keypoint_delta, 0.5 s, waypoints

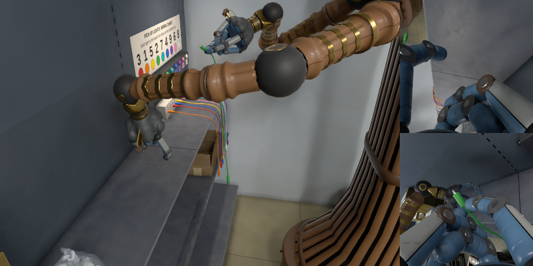R 23 258 1101, -86 36 -36, 38 93 2, 0, tips 0 27 137, 11 0 178, 0 -24 93, -10 -1 178. L -185 536 886, 10 92 39, -70 34 -63, 0, tips 0 -30 135, 55 0 179, 0 24 85, -54 0 179. Base. Camera 1641, -2 48 88, 100 5 0

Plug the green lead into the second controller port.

R517571555497526544501524542t500507487i485501491m500501511r515499491 L500501500t500496492i500500500m500500504r501500499 B500500500
